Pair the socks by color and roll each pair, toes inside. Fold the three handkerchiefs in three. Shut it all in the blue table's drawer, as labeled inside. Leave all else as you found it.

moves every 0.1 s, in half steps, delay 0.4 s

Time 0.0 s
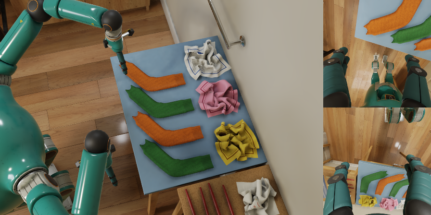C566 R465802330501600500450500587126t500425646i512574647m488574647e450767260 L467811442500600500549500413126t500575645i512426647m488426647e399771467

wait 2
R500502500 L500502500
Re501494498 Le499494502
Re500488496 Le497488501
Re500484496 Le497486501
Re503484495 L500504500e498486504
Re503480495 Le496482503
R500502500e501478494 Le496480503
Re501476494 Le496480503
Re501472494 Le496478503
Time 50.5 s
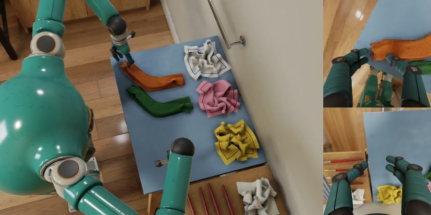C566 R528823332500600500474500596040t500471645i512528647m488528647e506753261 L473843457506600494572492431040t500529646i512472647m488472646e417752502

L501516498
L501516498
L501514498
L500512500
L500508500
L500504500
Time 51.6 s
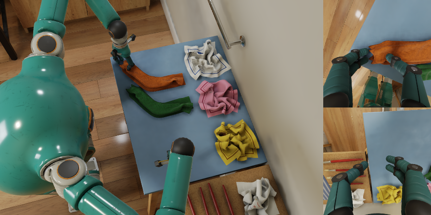C566 R528823332500600500474500596040t500471645i512528647m488528647e506753261 L473848457506600494572492431040t500529646i512472647m488472646e420753502

L505500496t500494500i500505500m500504500e507494499
L505502496t500494500i500505500m500504500e510494499
L505502496t500494500i500505500m500504500
L504502497t500494500i500505500m500504500
L504502497t500494500i500505500m500504500
L505502496t500494500i500505500m500504500
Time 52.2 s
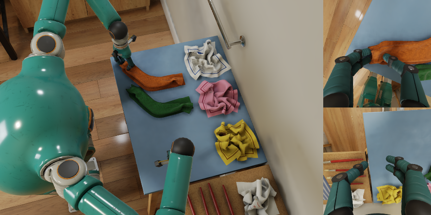C566 R528823332500600500474500596040t500471645i512528647m488528647e506754261 L474848455506600494572491431024t500521646i512479647m488478646e422753502

L505502496t500494500i500505500m500504500
L504504497t500494500i500505500m500504500
L504504497t500494500i500505500m500505500
L504504497t500494500i500505500m500505500
L504504497t500499500i500506500m500505500
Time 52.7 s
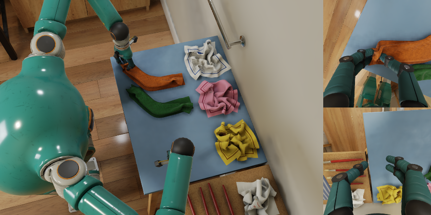C566 R528823332500600500474500596040t500471645i512528647m488528647e506754261 L475848454506600494572491431010t500512646i512486647m488484646e424753501

L504506497500500500500i500506499m500505500
L504506497t500501499i500508499m500506500
Li500508499m500506500
Li500508499m500507499
Li500504499m500507499
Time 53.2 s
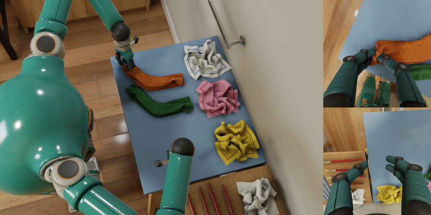C566 R528823332500600500474500596040t500471645i512528647m488528647e506754261 L476848453507600494572491431001t500508646i512491648m488489647e425753501

Lt500499500m500507499
Lt500496498i500507497m500504498
Lt500490496i500511495m500508496
Lt500486494i500514494m500511494
Lt500485494i500514494
hold
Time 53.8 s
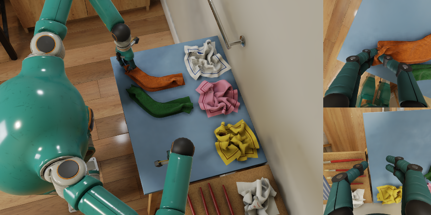C566 R528823332500600500474500596040t500471645i512528647m488528647e506754261 L477848453507600494572491431000t500511646i512495648m488495647e426753501

L498504499
L501500498503500504500
L501498498507500508500
L502492496511500513500
L506488494515500518500
L508486493517500519500
L507488492519500520500
L507490492519500520500
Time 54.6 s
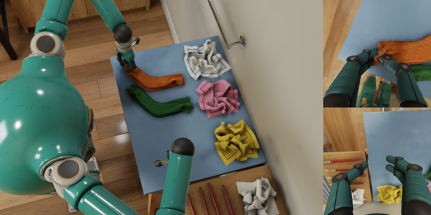C566 R528823332500600500474500596040t500471645i512528647m488528647e506754261 L477847453503600497572496431000t500510646i512495648m488495647e428753501

L509492491519500520500
L509494491519500520500i500514493m500511495e566494468
L510494490519500520500e566496463
L510496490518500521500e565502460
L508498489518500521500e561506460
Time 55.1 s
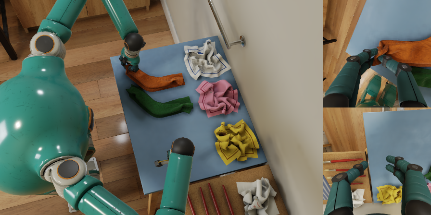C566 R528823332500600500474500596040t500471645i512528647m488528647e506754261 L478844451484597516570523433000t500510646i512495648m488495647e447752494

L508500489519500520500e557508458
L509502491519500520500e553510458
L510502490519500520500
L510504490517500519500
L510506490517500519500
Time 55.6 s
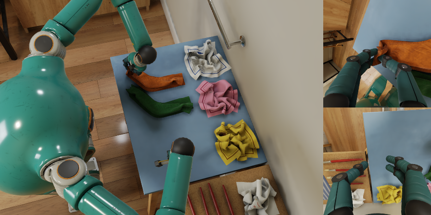C566 R528823332500600500474500596040t500471645i512528647m488528647e506754261 L480843449466588533564547439000t500509646i512495648m488495647e464753483

L508506489519500520500
L508506490517500519500
L508506493513500514500
L505504496509500512500
L504504497507500508500
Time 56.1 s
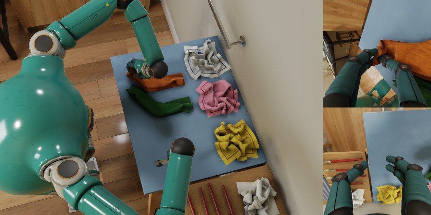C566 R528823332500600500474500596040t500471645i512528647m488528647e506753261 L483843447451573547553568449000t500509646i512495648m488495647e477758470

hold
hold
hold
hold
L502502496497500496500t500490495i500511495m500508496
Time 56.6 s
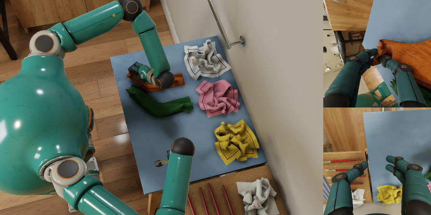C566 R528823332500600500474500596040t500471645i512528647m488528647e506753261 L484844446444564553547577456000t500509646i512494648m488495647e482762464

L505504496495500493500t500503498i500497497m500495498
L507502495487500486500t500517500i500481499m500481500
L508500493479500480500t500522501i500481499m500479500
L507500495477500476500t500519501i500479500m500480500
L507500495476500473500t500512501i500488500m500489500
L508502493476500473500t500512501
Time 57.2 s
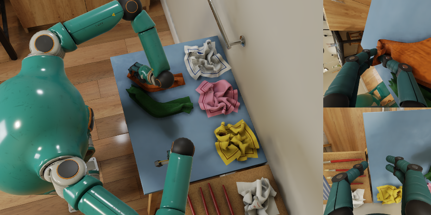C566 R528823332500600500474500596040t500471645i512528647m488528647e506753261 L485845445448570549551572452007t500514644i512490647m488489646e481761466

L508504493474500472500t500511501i500498500
L508504493474500472500t500511501
L507502495473500474500e452488542
Re500498500 L506502497475500475500e448488545
L505500496476500473500
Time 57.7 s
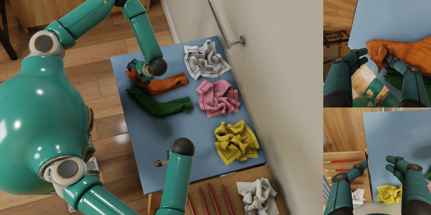C566 R528823332500600500474500596040t500471645i512528647m488528647e506753261 L487845443466588533564548439040t500528645i512470647m488471647e473757475

L506498497476500473500t500503501
L503502499477500476500t500497501
L503496499478500477500t500494500
L501496498481500480500
L500496500487500486500
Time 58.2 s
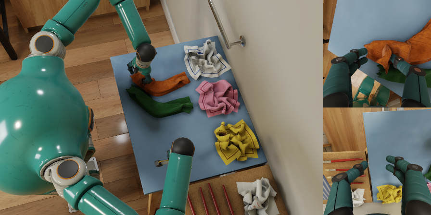C566 R528823332500600500474500596040t500471645i512528647m488528647e506753261 L490845440491599509572512431050t500537646i512470647m488470647e456754490

L499498502491500491500
L499492502492500493500
L499484502494500494500
L497476505491500491500
L493470508489500487500
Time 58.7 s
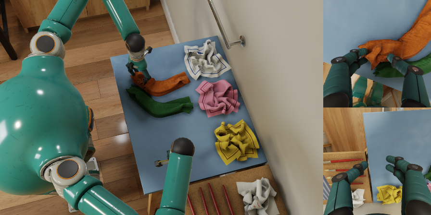C566 R528823332500600500474500596040t500471645i512528647m488528647e506753261 L490844440507600494572491431044t500532646i512470647m488470647e445754496

L486470513487500486500
L481476517485500485500
L477482522485500485500
L476488523489500487500
L480492519491500491500
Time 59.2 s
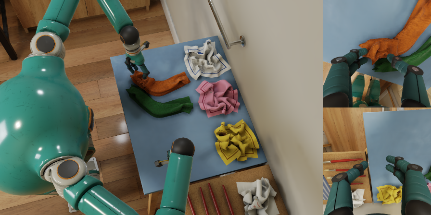C566 R528823332500600500474500596040t500471645i512528647m488528647e506753261 L489838441517597484570477433044t500532646i512470647m488470647e431752500

L486496513494500494500
L492500507
hold
hold
hold
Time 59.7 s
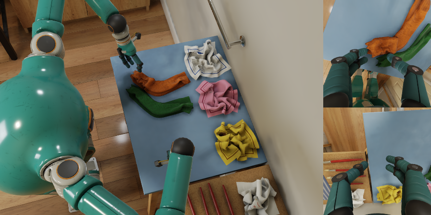C566 R528823332500600500474500596040t500471645i512528647m488528647e506753261 L484835446527593475567463436044t500532646i512470647m488470647e415751502

L504504497502500501500
L506508494504498505500
L508516490507498508500
L510520490509498509500
L510524490509496512500
L508526489511496513500e560502494
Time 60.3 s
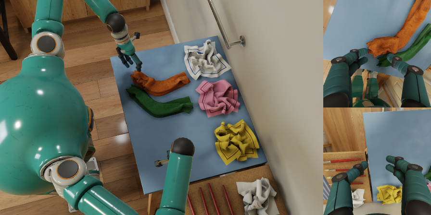C566 R528823332500600500474500596040t500471645i512528647m488528647e506753261 L484836446526593476568464436044t500532646i512470647m488470647e415751502

L506526489510498510500
L506526494510498510500
L502526496509498509500
L501522498506500506500
L500516500504500505500
